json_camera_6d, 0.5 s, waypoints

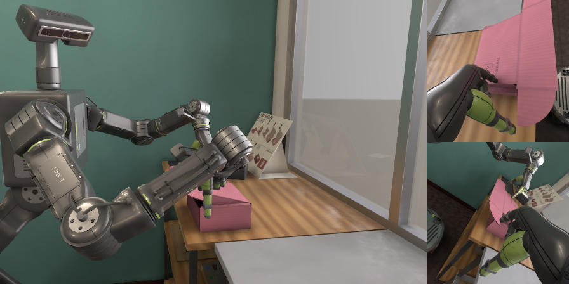R -22 139 872, -13 90 41, -17 -43 89, 68, tips 15 -9 124, 15 103 124, 6 44 74, -10 41 66, -21 39 59. L -58 92 1287, -33 93 16, -68 -35 65, 64, tips 15 9 124, 16 -96 126, 6 -43 74, -10 -40 66, -21 -39 60. Base. Camera 444, 2 -98 -17
{"right": {"position": [-0.022, 0.139, 0.872], "rotation": [-0.976, -0.042, -0.213, -0.175, -0.428, 0.887], "gripper": 0.068, "thumb": [0.015, -0.009, 0.124], "index": [0.015, 0.103, 0.124], "middle": [0.006, 0.044, 0.074], "ring": [-0.010, 0.041, 0.066], "little": [-0.021, 0.039, 0.059]}, "left": {"position": [-0.058, 0.092, 1.287], "rotation": [-0.659, -0.105, -0.744, -0.676, -0.352, 0.648], "gripper": 0.064, "thumb": [0.015, 0.009, 0.124], "index": [0.016, -0.096, 0.126], "middle": [0.006, -0.043, 0.074], "ring": [-0.010, -0.040, 0.066], "little": [-0.021, -0.039, 0.060]}, "base": [0.000, 0.000, 0.000]}

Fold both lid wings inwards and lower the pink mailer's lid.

{"right": {"position": [-0.030, 0.139, 0.873], "rotation": [-0.887, 0.067, -0.457, -0.448, -0.368, 0.815], "gripper": 0.067, "thumb": [0.016, -0.009, 0.124], "index": [0.015, 0.103, 0.125], "middle": [0.006, 0.044, 0.074], "ring": [-0.010, 0.041, 0.066], "little": [-0.021, 0.039, 0.059]}, "left": {"position": [-0.064, 0.094, 1.286], "rotation": [-0.564, -0.135, -0.815, -0.732, -0.375, 0.569], "gripper": 0.062, "thumb": [0.015, 0.009, 0.124], "index": [0.016, -0.091, 0.127], "middle": [0.006, -0.044, 0.074], "ring": [-0.010, -0.040, 0.065], "little": [-0.021, -0.039, 0.060]}, "base": [0.000, 0.000, 0.000]}
